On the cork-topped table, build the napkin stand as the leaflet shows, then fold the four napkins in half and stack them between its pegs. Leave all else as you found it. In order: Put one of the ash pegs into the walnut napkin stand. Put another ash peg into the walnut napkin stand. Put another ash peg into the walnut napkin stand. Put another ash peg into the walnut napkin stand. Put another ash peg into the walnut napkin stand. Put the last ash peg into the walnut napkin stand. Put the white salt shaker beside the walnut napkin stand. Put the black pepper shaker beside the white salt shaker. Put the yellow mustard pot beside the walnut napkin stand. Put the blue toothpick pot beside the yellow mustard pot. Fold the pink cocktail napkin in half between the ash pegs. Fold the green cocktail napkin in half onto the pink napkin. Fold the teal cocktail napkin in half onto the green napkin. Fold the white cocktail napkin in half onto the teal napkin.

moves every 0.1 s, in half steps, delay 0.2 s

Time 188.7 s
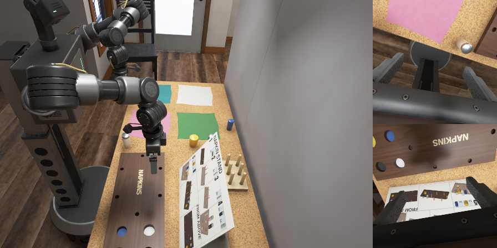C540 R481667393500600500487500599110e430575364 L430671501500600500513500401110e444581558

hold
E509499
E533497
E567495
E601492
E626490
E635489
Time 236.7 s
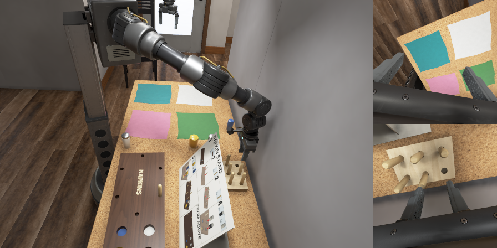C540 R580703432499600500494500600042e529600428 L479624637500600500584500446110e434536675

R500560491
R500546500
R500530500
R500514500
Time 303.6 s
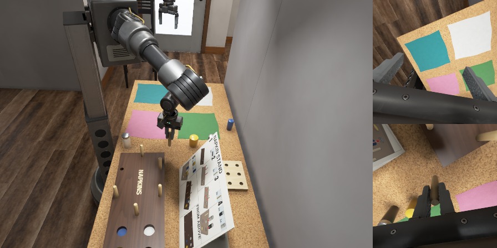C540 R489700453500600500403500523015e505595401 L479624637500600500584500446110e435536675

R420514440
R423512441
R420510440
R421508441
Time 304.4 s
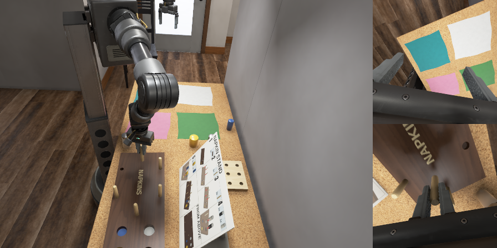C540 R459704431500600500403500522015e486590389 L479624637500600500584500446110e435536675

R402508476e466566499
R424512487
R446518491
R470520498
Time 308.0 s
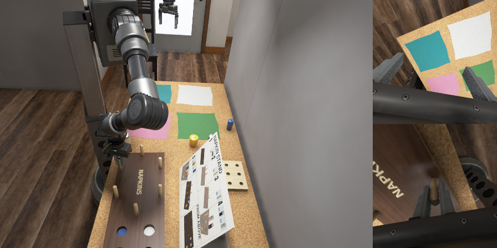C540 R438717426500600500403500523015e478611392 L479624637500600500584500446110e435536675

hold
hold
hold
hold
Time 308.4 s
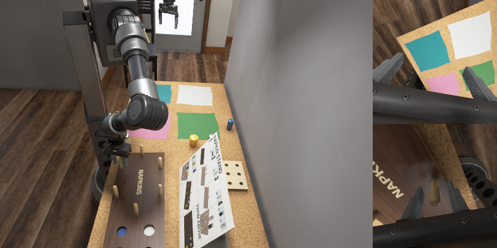C540 R438717426500600500403500523042e478611392 L479624637500600500584500446110e435536675

hold
R499494498
R500486500500500500503
R500472500
R501458502500500500505
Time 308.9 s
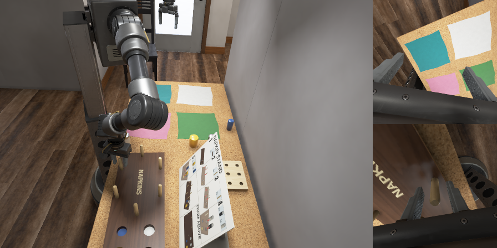C540 R438716426500600500403500523042e478610392 L479624637500600500584500446110e435536675

R500448504
R498444514500500500507
R498460535
R496480558500500500507
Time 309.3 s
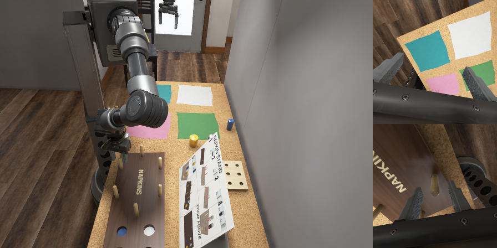C540 R438708426500600500403500522053e478605390 L479624637500600500584500446110e435536675

R495496574
R495500579499500498508
R494502581e433586518
R493504580500500500503e411580523
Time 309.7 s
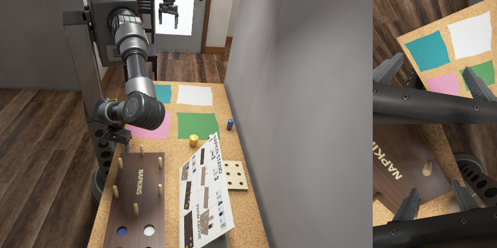C540 R437704437500600500403500522068e473615392 L479624637500600500584500446110e435536675

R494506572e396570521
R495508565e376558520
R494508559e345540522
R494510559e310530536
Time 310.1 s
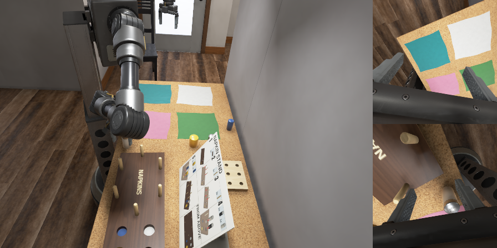C540 R436704451499600500402499522072e460626395 L479624637500600500584500446110e435536675

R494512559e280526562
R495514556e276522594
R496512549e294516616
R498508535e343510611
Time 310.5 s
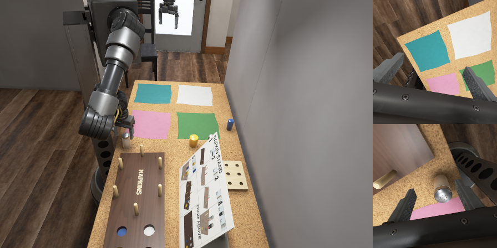C540 R436706463499600501403499522072e428633402 L479624637500600500584500446110e435536675

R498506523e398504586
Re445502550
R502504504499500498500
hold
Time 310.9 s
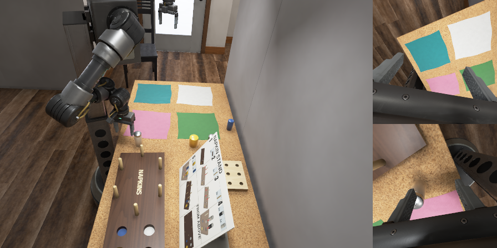C540 R434708471499600500403499522072e395635424 L479624637500600500584500446110e435536675

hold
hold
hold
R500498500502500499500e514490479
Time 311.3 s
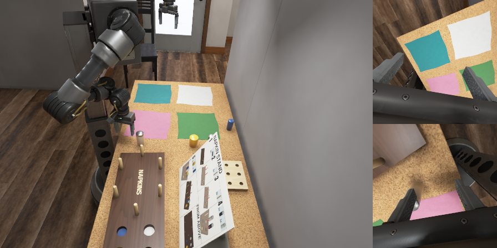C540 R435708471500600500403500522072e394636425 L479624637500600500584500446110e435536675

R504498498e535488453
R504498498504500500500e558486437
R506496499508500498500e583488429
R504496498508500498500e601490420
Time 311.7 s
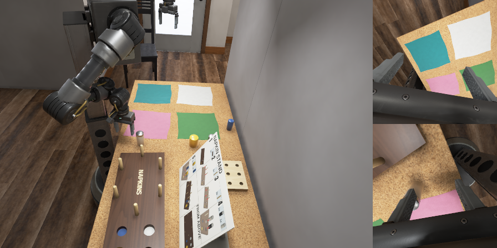C540 R435708471500600501403500522072e399634418 L479624637500600500584500446110e435536675

R505494497508500498500
R503494496509500500500
R504494498509500500500
R503494496509500500500
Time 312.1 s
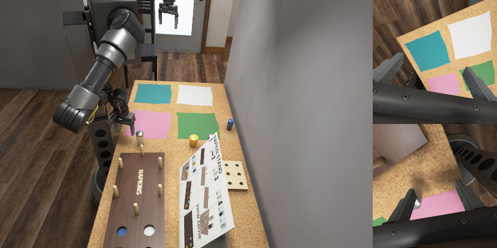C540 R436708470502600505403501523072e417631405 L479624637500600500584500446110e435536675

R504494498508500498500
R503494496510500497500
R504494498510500497500
R504494495509500500500
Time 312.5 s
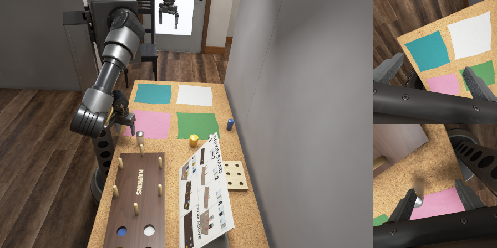C540 R436707469503599510403500523072e431628398 L479624637500600500584500446110e435536675

R505494497509500500500
R504494495508498498500
R503496496508498498500
R503496496508500498500
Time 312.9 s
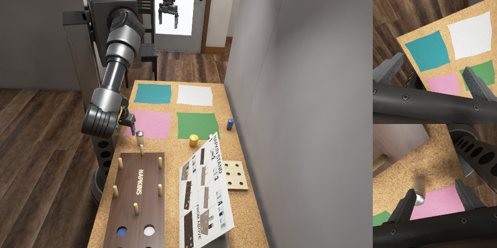C540 R437706468504599516403500523072e441624394 L479624637500600500584500446110e435536675

R503496496508500498500
R503494496508500498500
R504494495508500498500
R503494496509500500500
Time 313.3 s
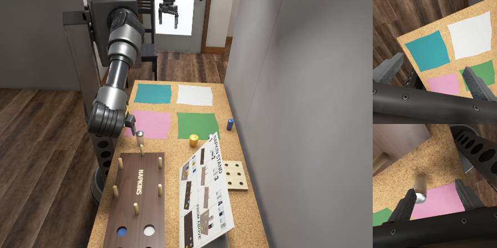C540 R438705468505598521403500523072e447620391 L479624637500600500584500446110e435536675

R503496496509500500500
R503496496508500498500
R504496495508500498500
R503496496
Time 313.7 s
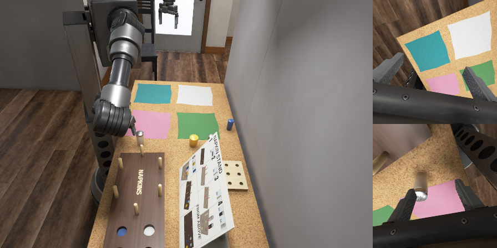C540 R439704467506596526403500523072e452617390 L479624637500600500584500446110e435536675

R504498498504500498500
hold
R500498500502500499500
hold
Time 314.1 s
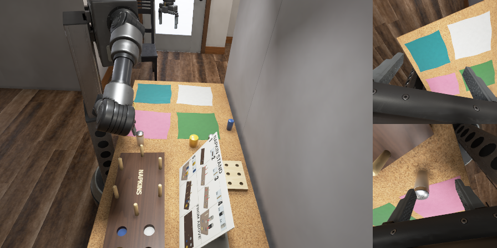C540 R439703466507595530403500523072e454615389 L479624637500600500584500446110e435536675

hold
hold
R501502502
R505502504
R511502508
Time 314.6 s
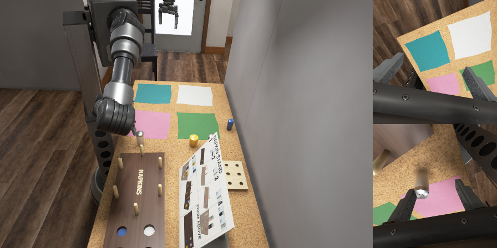C540 R439703466507595530403500523072e454615389 L479624637500600500584500446110e435536675

R517502512
R522504516503500501500
R528506519
R531506520
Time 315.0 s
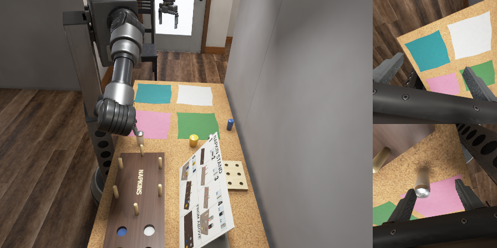C540 R441704468507595530403500523072e455616389 L479624637500600500584500446110e435536675

R531504522502500499500
R530504523
R530506523502498499500
R529508521503498501500
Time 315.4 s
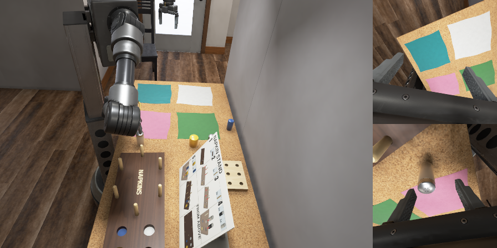C540 R447705472507595532403500523072e459618391 L479624637500600500584500446110e435536675

R525512519
R519520515503500501500
R512528514
R505532511
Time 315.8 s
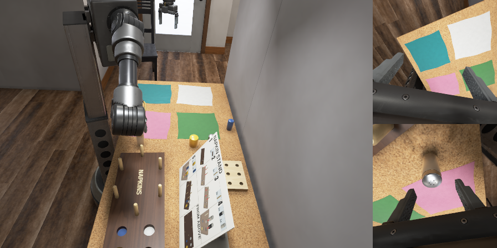C540 R452707476507594533402500522072e464620392 L479624637500600500584500446110e435536675

R500534509
R501536506
R500538504
R501538502
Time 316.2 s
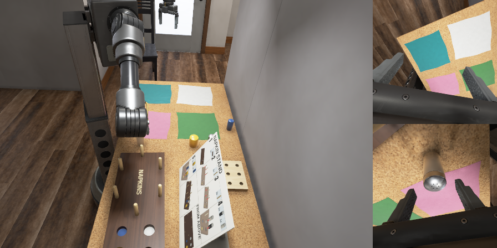C540 R453713478507594534402499522072e464625395 L479624637500600500584500446110e435536675

R501536502
R500530500
R500524500
R500516500
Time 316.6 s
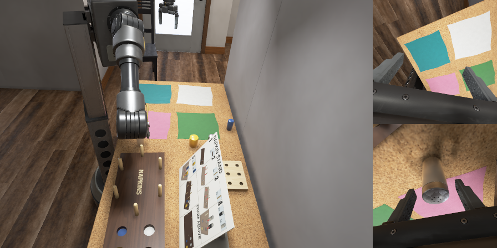C540 R454719478507594534402499522072e464627396 L479624637500600500584500446110e435536675

R500510500
R500506500
hold
hold
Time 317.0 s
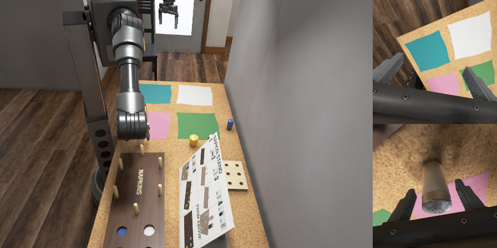C540 R454723478507594534402499522072e463629397 L479624637500600500584500446110e435536675

hold
R500500500500500500460
R500500500500500500460
R500500500500500500460
R500500500500500500460
R500498500500500500460
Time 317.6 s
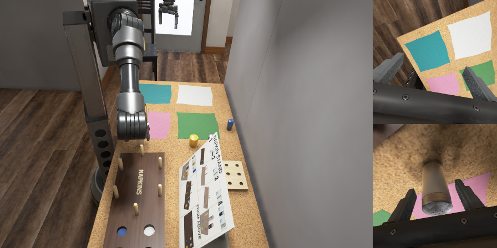C540 R454723478507594534402499522058e463629397 L479624637500600500584500446110e435536675

R500500500500500500490
R500500500500500500490
R500500500500500500490
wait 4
R500494500
R500486500
R500474500
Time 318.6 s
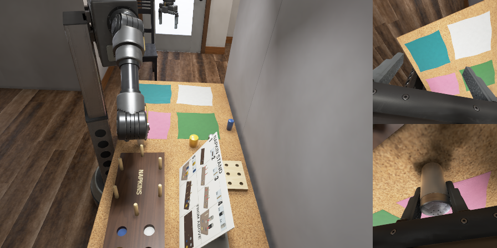C540 R454723478507594533402499522041e463629397 L479624637500600500584500446110e435536675

R500464500
R497450499
R495444496e504474487
R491446482
